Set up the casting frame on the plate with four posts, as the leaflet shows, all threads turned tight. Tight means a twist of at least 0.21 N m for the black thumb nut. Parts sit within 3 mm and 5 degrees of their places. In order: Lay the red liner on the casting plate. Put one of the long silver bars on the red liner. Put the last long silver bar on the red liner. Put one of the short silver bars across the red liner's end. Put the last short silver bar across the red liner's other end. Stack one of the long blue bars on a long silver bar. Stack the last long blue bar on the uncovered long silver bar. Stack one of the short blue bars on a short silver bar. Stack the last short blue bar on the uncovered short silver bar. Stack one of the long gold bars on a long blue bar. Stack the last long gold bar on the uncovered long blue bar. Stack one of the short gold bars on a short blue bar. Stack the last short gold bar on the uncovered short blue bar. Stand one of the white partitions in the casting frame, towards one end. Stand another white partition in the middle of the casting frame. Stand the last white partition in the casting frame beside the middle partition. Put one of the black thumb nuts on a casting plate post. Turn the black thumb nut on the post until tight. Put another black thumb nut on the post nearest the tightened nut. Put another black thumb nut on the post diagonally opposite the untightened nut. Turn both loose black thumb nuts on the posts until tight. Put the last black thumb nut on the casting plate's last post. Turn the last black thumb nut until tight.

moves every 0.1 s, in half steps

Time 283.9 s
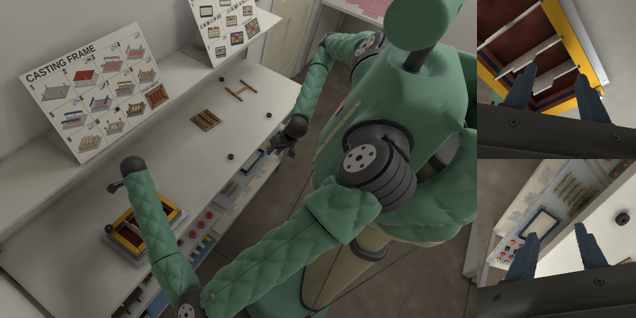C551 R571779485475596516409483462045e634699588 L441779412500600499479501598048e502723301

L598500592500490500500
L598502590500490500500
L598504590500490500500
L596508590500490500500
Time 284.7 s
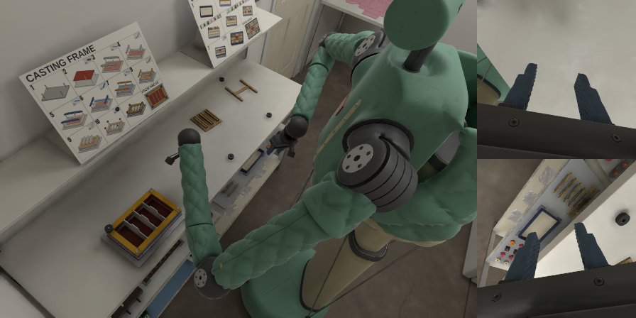C551 R571779485475596516409483462045e634699588 L480784450500600499465501594048e511742329

L594520587500490500500
L594520587500490500500
L596522590502490500500
L592522587502492500500
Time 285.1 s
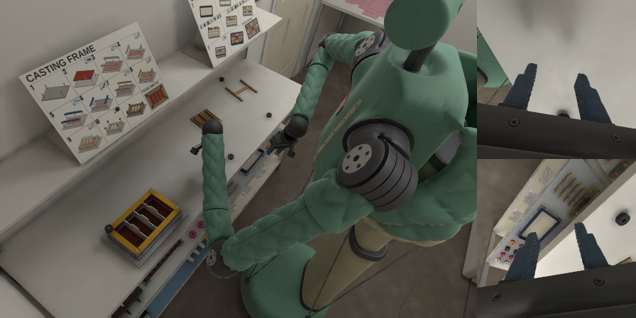C551 R571779485475596516409483462045e634699588 L501789470500600499458501591048e519750346

L591520585502492500500e548530587
L590522581502490500500
L579518571502492500500
L560514553500494500500
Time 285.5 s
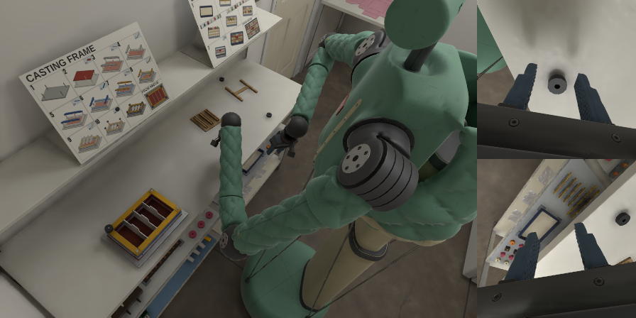C551 R571779485475596516409483462045e634700588 L521794489500600500452500588048e529755363

L541508535
L525504521502498500500
L513500508502498500500
L504498501
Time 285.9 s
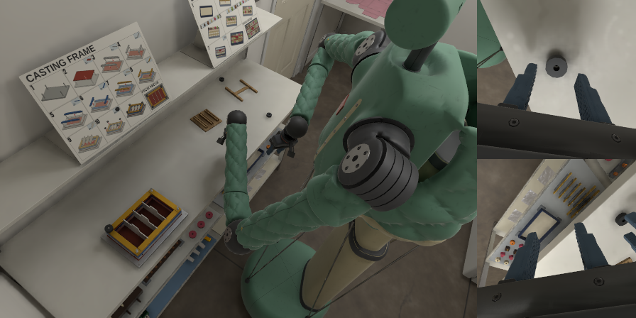C551 R571779485475596516409483462045e633700588 L526796494500600500450500587048e533756368

hold
hold
L501502496
L499510494
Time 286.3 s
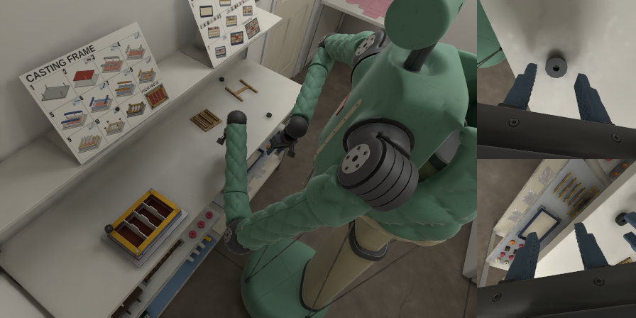C551 R571779485475596516409483462045e634700588 L526796494500600500450500587048e533757368

L497520493
L497524495
L499520496
L503514496
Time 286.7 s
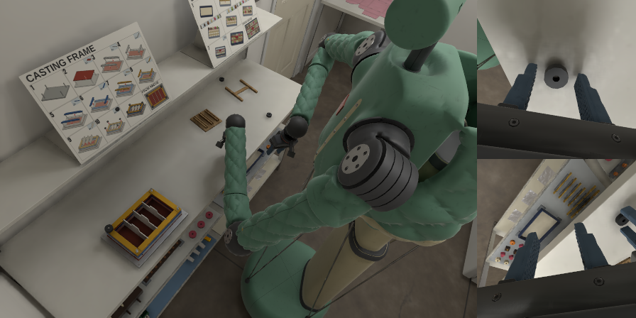C551 R571779485475596516409483462045e634700588 L525801493500600500450500587048e533757367

L502506498
hold
hold
L501498496500500500460
L501498496500500500460
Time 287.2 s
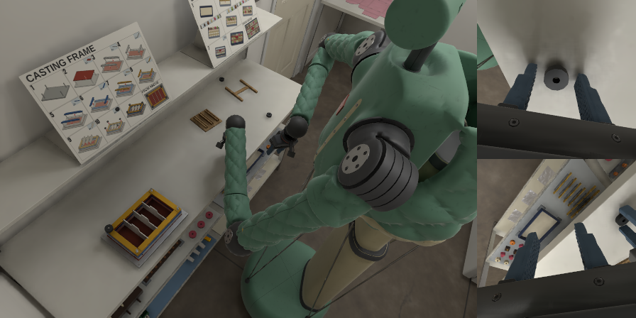C551 R571779485475596516409483462045e634700588 L525802493500600500450500587048e533757367

L502496498500500500460
L502496498500500500469
hold
hold
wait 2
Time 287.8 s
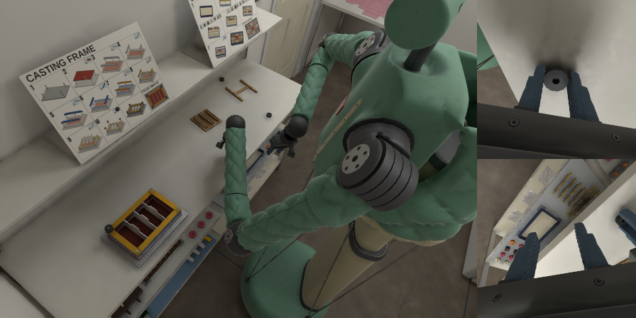C551 R571779485475596516409483462045e634700588 L525802493500600500450500587029e533757367

L500492498
L499486496
L494478487500492500500
L486472473500482500500
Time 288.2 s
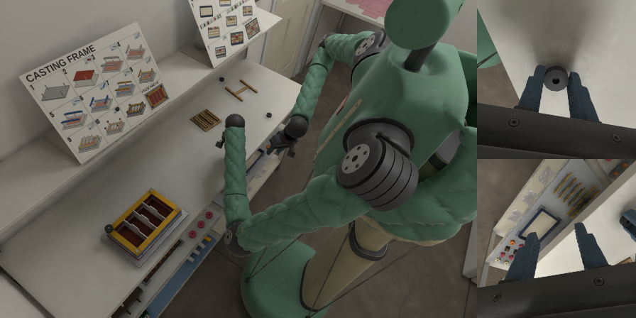C551 R571779485475596516409483462045e634700588 L524800492500600500448500586029e533757366

L473466455500468500500
L462464437500454500500
L448464416500438500500e529516448
L440466402500428500500e540520444
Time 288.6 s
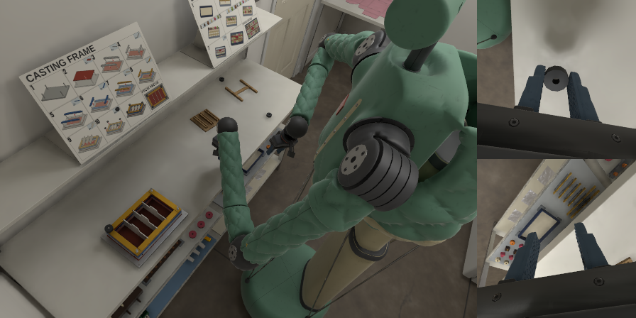C551 R571779485475596516409483462045e634700588 L516793479500600501422500563029e537760356

L431468393498422502500e541518442
L430470388498420502500e542516446
L428472388498418502500
L430472388498418502500
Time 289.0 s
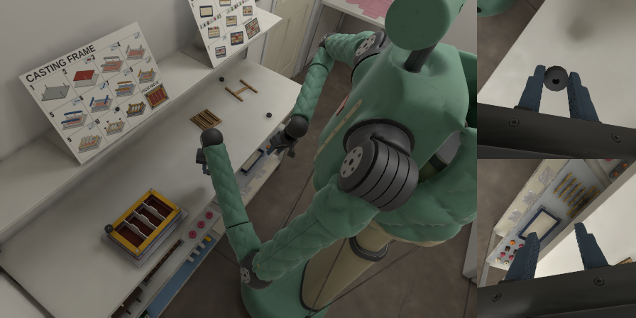C551 R571779485475596516409483462045e634699588 L499786453500600500400500501029e547764343

L426472386498416502500
L428474388500416502500
L426476386500414502500
L428480386500416500500
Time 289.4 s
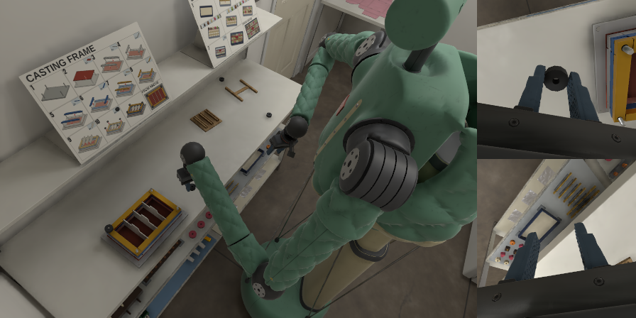C551 R571779485475596516409483462045e634699588 L485781432500600500414500448029e557766336

L426484386498416500500e533510508
L428488388498416502500
L428492386498416502500
L428496386500418502500
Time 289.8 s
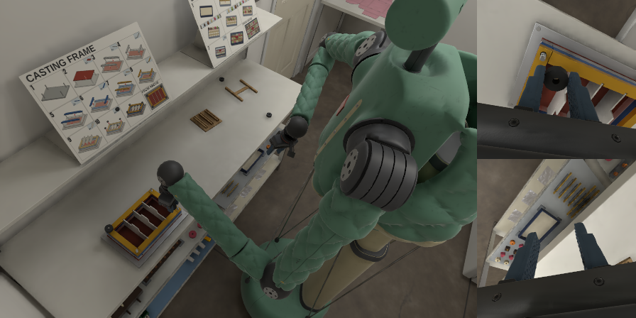C551 R571779485475596516409483462045e634699588 L467778404500600500469500405029e564768337

L426500388500416500500
L426504388500416500500
L430506390500418500500
L433508395498422502500
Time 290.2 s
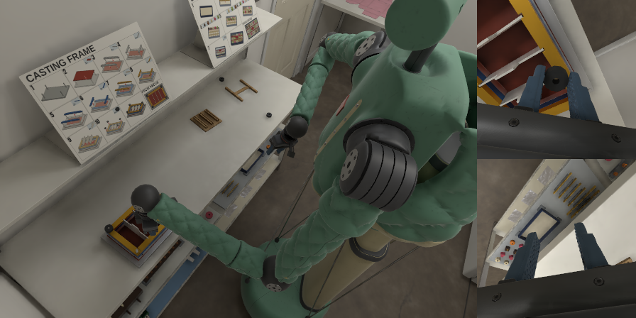C551 R571779485475596516409483462045e634699588 L452780380501600501530501405029e565768344

L441510409498432502500
L452510427498446502500
L468508452500464500500
L481502470500478500500
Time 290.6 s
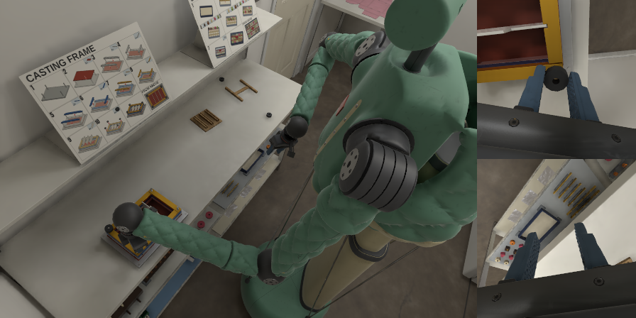C551 R571779485475596516409483462045e634699588 L442782366501600501562500421029e560768349

L491500484500488502500
hold
hold
hold
L502500498
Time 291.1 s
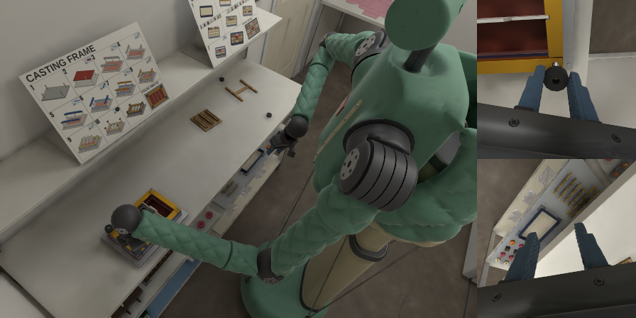C551 R571779485475596516409483462045e634699588 L441782365500600500564500423029e560768350

hold
L502502498
L502504498
L502506498
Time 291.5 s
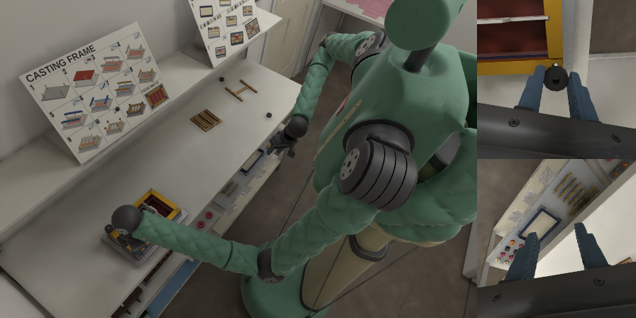C551 R571779485475596516409483462045e634699588 L442783365500600500564500423029e560768350

L500508498
L500508498
L500508498
hold
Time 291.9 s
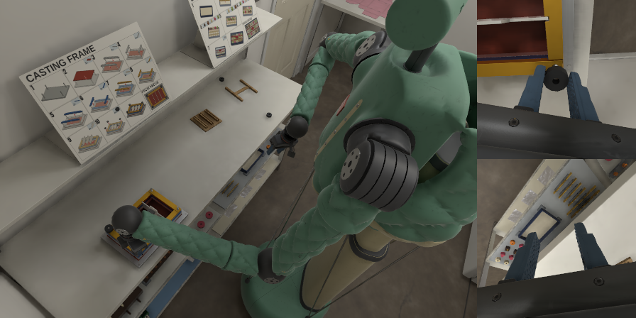C551 R571779485475596516409483462045e634699588 L442784366500600500564500423029e561768350

hold
L498508498
L496508499
L496508497500500500500
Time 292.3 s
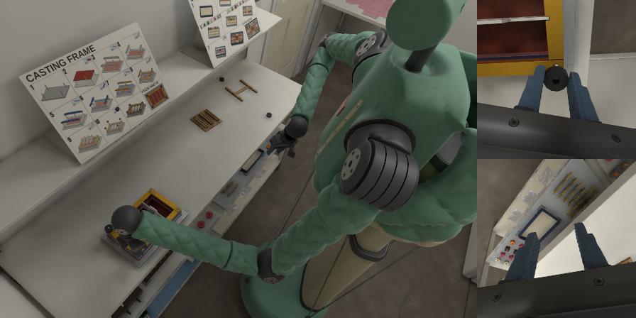C551 R571779485475596516409483462045e634699588 L441784366500600500564500423029e560768350

L499508496
L501508494
L503508492
L505508493
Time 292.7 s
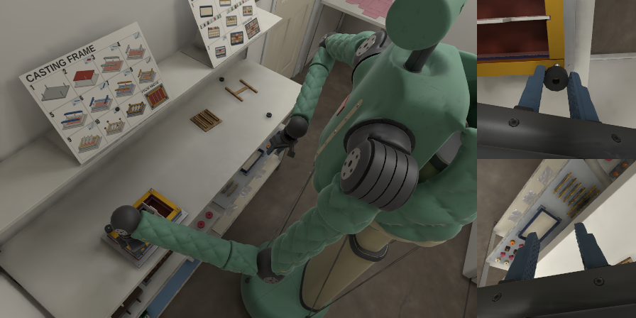C551 R571779485475596516409483462045e634699588 L441784366500600501564500423029e560768350

L507508493
L509506497
hold
L506508501
